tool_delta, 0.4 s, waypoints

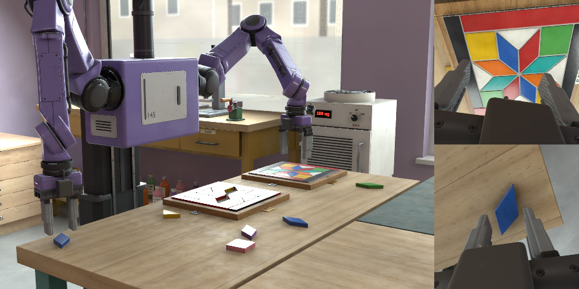R -355 406 1268, 0 100 0, -81 0 -59, 45. L 249 353 1862, 0 100 0, -60 0 80, 94. Base. Camera 445, 0 17 99, 100 1 0

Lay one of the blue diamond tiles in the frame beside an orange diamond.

R500500518500500499500 L500500500 B501500500
